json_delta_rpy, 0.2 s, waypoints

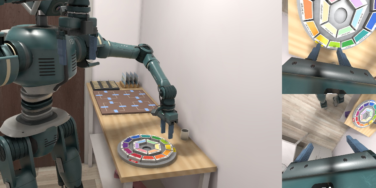R 336 -105 503, 0 0 -100, 0 100 0, 110. L 410 392 89, 4 5 -100, -88 47 -1, 54. Base. Camera 963 -700 683, -52 79 -32, 82 57 7

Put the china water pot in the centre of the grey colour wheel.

{"right": {"position": {"x": 0.2, "y": 0.0, "z": 0.1}}, "left": {"position": {"x": 5.9, "y": 63.6, "z": 0.9}, "rotation": {"roll": 0.6, "pitch": -0.2, "yaw": -0.3}}, "base": {"forward": 0.3, "left": -0.2, "turn_left": 0.0}}
